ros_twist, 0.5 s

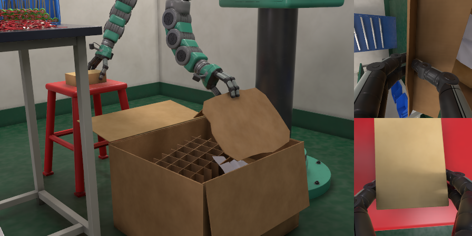R 741 -370 488, 47 16 -87, 33 -94 0, 94, tips 0 -58 145, 12 53 147, -12 53 146. L 393 349 504, -33 81 -49, 18 -46 -87, 0, tips 0 5 143, 12 -9 147, -12 -8 146. Camera 1035 1577 815, -33 -91 -27, -94 34 -2

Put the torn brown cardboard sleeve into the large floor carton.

right_twist: {linear: {x: 0.000, y: 0.000, z: 0.000}, angular: {x: 0.00, y: 0.00, z: 0.00}}
right_gripper: {position: 0.113}
right_thumb: {thumb_x: 0.000, thumb_y: -0.022, thumb_z: -0.001}
right_index: {index_x: 0.000, index_y: 0.026, index_z: 0.000}
right_middle: {middle_x: 0.000, middle_y: 0.026, middle_z: 0.000}
left_twist: {linear: {x: -0.010, y: 0.028, z: -0.147}, angular: {x: -0.07, y: -0.03, z: 0.00}}
left_gripper: {position: 0.000}
left_thumb: {thumb_x: 0.000, thumb_y: 0.000, thumb_z: 0.000}
left_index: {index_x: 0.000, index_y: 0.000, index_z: 0.000}
left_middle: {middle_x: 0.000, middle_y: 0.000, middle_z: 0.000}
